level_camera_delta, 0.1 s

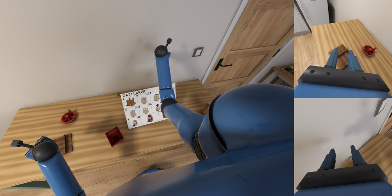R 131 465 787, 22 57 79, 94 10 -34, 49. L -581 619 177, -77 57 27, 33 0 94, 33. Base. Camera 864, 0 78 63, 100 0 0

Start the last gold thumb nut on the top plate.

R501500500500500500500 L501499500 B513559518
